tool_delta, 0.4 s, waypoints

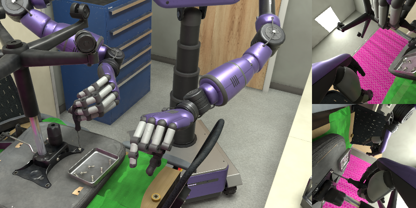R -272 695 1080, -70 20 -69, 69 -7 -72, 26, tips 26 55 218, 37 107 219, 7 108 219, -21 102 213, -48 106 191. L -25 759 866, -33 66 -68, 53 72 44, 45, tips 27 -33 218, 27 -132 220, 11 -76 130, -17 -70 116, -37 -68 104. Camera 1605, 1 52 86, 100 -2 0

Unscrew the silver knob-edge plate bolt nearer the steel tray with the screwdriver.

R501495505457504491485t504528492i498483495m500491496 L500500500t500500500i500500500m500500500r500499500l500500500
